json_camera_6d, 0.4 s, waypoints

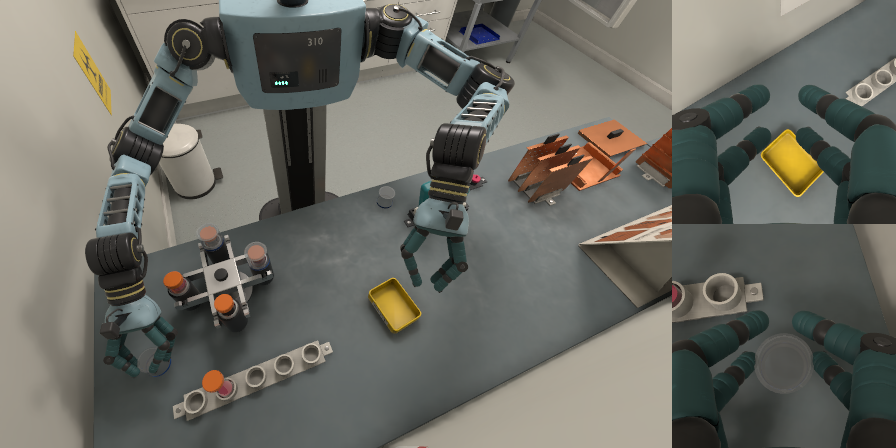R -361 266 612, 14 97 19, -97 17 -17, 15, tips 19 -18 128, 19 14 127, -19 29 131, -19 -29 131. L 155 91 545, -18 97 17, -98 -20 10, 19, tips 19 18 131, 19 -18 131, -19 -18 131, -19 18 131. Base. Camera 1541, 4 -57 -82
{"right": {"position": [-0.361, 0.266, 0.612], "rotation": [0.193, 0.165, -0.967, -0.971, 0.171, -0.165], "gripper": 0.015, "thumb": [0.019, -0.018, 0.128], "index": [0.019, 0.014, 0.127], "middle": [-0.019, 0.029, 0.131], "ring": [-0.019, -0.029, 0.131]}, "left": {"position": [0.155, 0.091, 0.545], "rotation": [-0.128, 0.149, -0.980, -0.975, -0.200, 0.097], "gripper": 0.019, "thumb": [0.019, 0.018, 0.131], "index": [0.019, -0.018, 0.131], "middle": [-0.019, -0.018, 0.131], "ring": [-0.019, 0.018, 0.131]}, "base": [0.000, 0.000, 0.000]}

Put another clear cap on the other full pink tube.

{"right": {"position": [-0.348, 0.173, 0.539], "rotation": [0.164, 0.171, -0.971, -0.981, 0.135, -0.142], "gripper": 0.015, "thumb": [0.019, -0.018, 0.128], "index": [0.019, 0.014, 0.127], "middle": [-0.019, 0.013, 0.127], "ring": [-0.019, -0.013, 0.127]}, "left": {"position": [0.155, 0.090, 0.545], "rotation": [-0.128, 0.149, -0.981, -0.975, -0.199, 0.097], "gripper": 0.019, "thumb": [0.019, 0.018, 0.131], "index": [0.019, -0.018, 0.131], "middle": [-0.019, -0.018, 0.131], "ring": [-0.019, 0.017, 0.131]}, "base": [0.000, 0.000, 0.000]}
